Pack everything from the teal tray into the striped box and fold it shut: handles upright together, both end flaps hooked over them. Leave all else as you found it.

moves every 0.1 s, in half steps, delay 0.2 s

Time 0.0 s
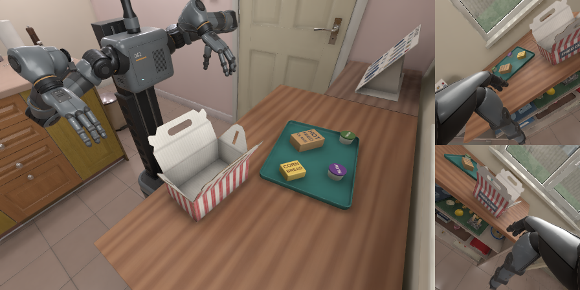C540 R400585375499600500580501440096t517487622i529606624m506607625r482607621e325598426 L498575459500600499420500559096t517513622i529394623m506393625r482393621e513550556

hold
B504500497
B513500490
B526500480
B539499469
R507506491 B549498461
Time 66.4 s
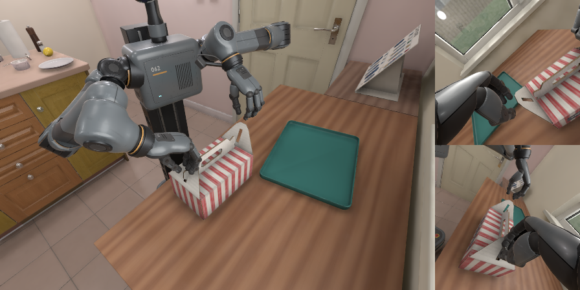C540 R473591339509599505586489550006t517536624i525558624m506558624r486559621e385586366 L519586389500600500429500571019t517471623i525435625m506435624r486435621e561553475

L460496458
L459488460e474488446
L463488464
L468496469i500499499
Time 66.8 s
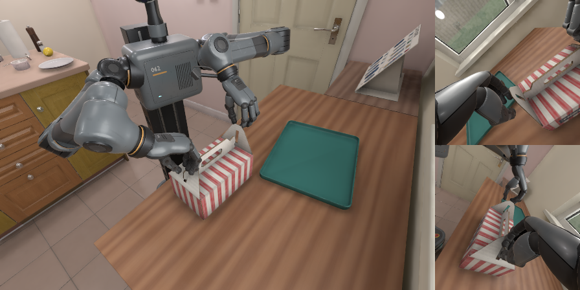C540 R473592338509599506586489550006t517536624i525558624m506558624r486559621e385586366 L512589382500600500429500571019t517471623i525435625m506435624r486434621e557553465

L473502472
L478504477
L481508481
L481510485
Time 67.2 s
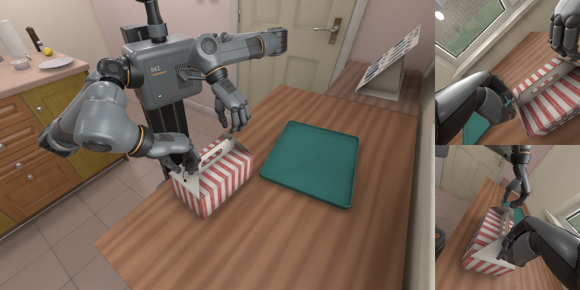C540 R473592339509599505586489550006t517536624i525558624m506558624r486559621e385586366 L506588375500600500429500571019t517471623i525435624m506435624r486434621e552552457

Rm500500501 L483510485
Rm500501501 L485508486i500500501
L490508492
Rm500504502
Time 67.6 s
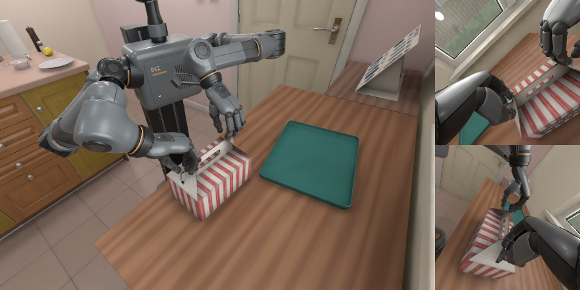C540 R473591339509599505586489550004t517536624i524557624m506555623r486559621e385586366 L503590372500600500429500570019t517471623i525436624m506435624r486434621e550553453

Ri500504502m500505502 L495508497
Rm500506502 Li500497501
R500502498t500497500i501508502m500510502r500502500 L498506498t500504500i501493501m500497500r500497500
R487492486t500492500i501515501m500516502r499508500 L510494510t500509500i501486501m500491500r499492500
R473478472t500486500i502523501m500521501r499511500 L529480525t500514500i502480500m500487500r499487500
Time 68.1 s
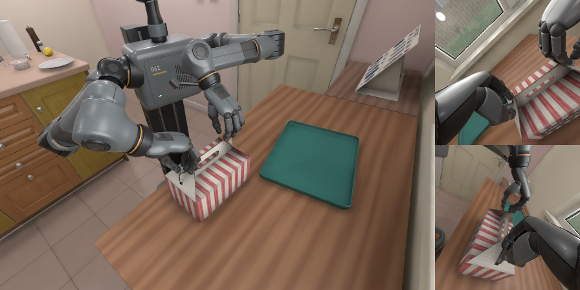C540 R473591339509599505586489550004t517536624i524555624m506555624r486559621e385585366 L502590372500600499429501570018t517471623i525437624m506435624r486434621e550553453

R458460456t500483500i502520499m500516499r499516500 L550460542t500517500i502481499m500483500r499486500e532482557
R446446446t500481500i501516499m500514499r498517500 L561448559t500518500i502484499m500482500r499487501e535474573
R440440443t500481500i501513500m500514500r499514501 L564442564t500519500i501486500m500482500r499484500
R442444443498500502500t500481500i501514500m500516500r498518500 L563446560t500519500i501485501m500481500r499484500
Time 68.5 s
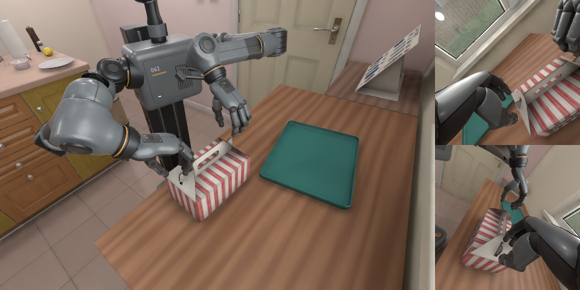C540 R466585331510599506586489550040t517521624i526578625m506577625r485573621e384581365 L509584378500600500429500571052t517486623i527416624m506420625r485421621e556550464

R453458453t500481500i501516500m500517500r498518500e501454494 L551458546t500517499i501488500m500482500r498480499
R468472467500500502500t500482499i501513500m500518500r498520499e493454497 L536470530t500512498i501493499m500487500
R483486483t500486498i501510500m500514500r499512499 L517484515i501495498r499490499
Rr499508500
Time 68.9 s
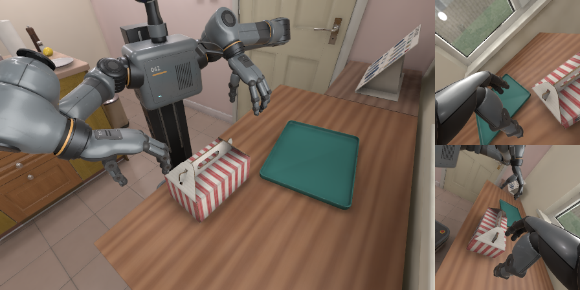C540 R455574321509599505586489551082t517497624i528596625m506596625r483594622e385571363 L521574389500600499429500571094t516509623i529398625m506397625r483399621e560547478

Ri500504499r500505500
R500500500
hold
hold
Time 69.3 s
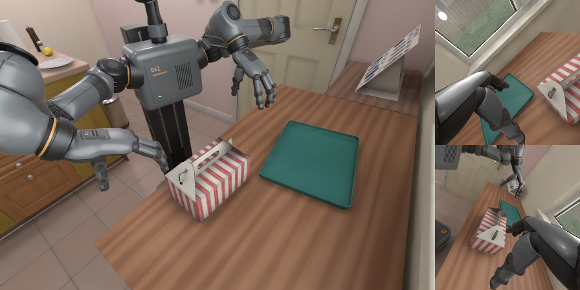C540 R453573320509599506586489551096t517487622i529604624m506607625r482606621e385570363 L523572391500600500429500571096t516513622i529398625m506393625r482393621e560547479

R500498502 L500500500
R500498502
hold
hold
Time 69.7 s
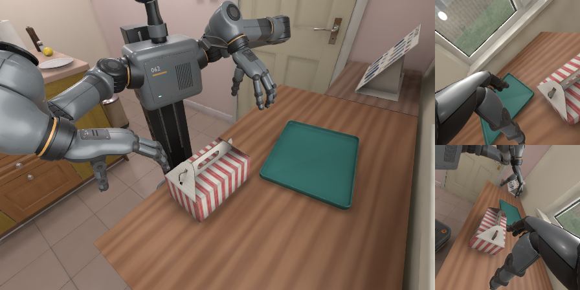C540 R453573320509599506586489550096t516487622i529606624m506607625r482607621e385570363 L523572391500600500429500571096t516513622i529398625m506393625r482393621e560547478

hold
hold
hold
hold
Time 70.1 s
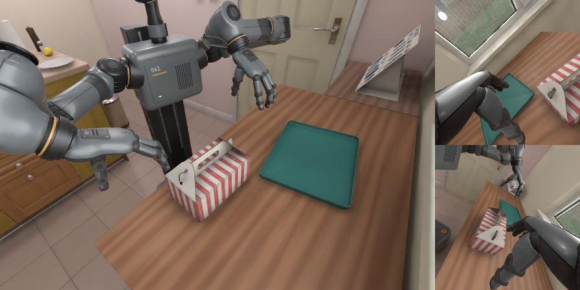C540 R453573320509599506586489550096t516487622i529606624m506607625r482607621e385570363 L523573390500600500429500571096t516513622i529398625m506393625r482393621e560547478

hold
hold
hold
hold
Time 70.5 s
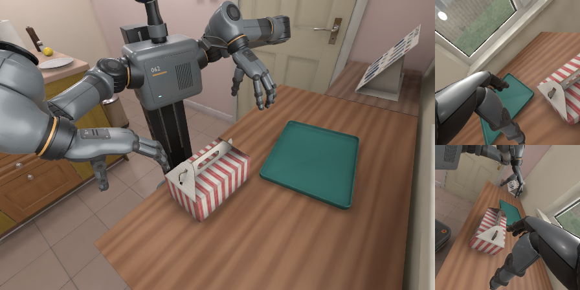C540 R453573320509599506586489550096t516487622i529606624m506607625r482607621e385570363 L523573390500600500429500571096t516513622i529398625m506393625r482393621e560547478

done
